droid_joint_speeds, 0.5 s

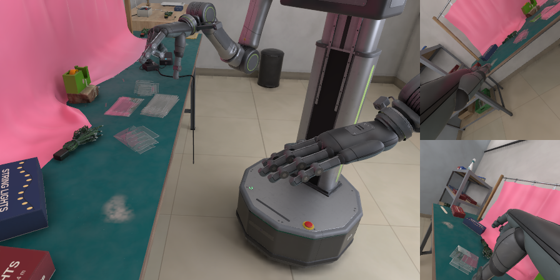R joints 9 3 125 9 -64 5, 639 -210 944, 52 17 -84, 85 2 53, 83, tips 18 -13 147, 19 124 148, 8 52 88, -12 48 78, -26 47 71. L joints 15 29 101 50 -68 -32, 649 336 844, 23 -4 -97, -74 64 -20, 35, tips 66 -123 88, 32 -170 115, 6 -182 121, -21 -172 116, -47 -146 101. Torso joints 764. Camera 1132 518 1232, -59 -61 -52, -73 68 3

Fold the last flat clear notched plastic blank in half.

[-0.01, 0.00, 0.01, 0.01, 0.01, -0.01, 0.27, 0.000, 0.000, 0.000, 0.000, 0.000, 0.000, 0.000, 0.000, 0.000, 0.000, 0.000, 0.000, 0.000, 0.000, 0.000, 0.00, 0.00, 0.00, 0.00, 0.00, 0.00, 0.70, 0.000, 0.000, 0.000, 0.000, 0.000, 0.000, 0.000, 0.000, 0.000, 0.000, 0.000, 0.000, 0.000, 0.000, 0.000, 0.000]
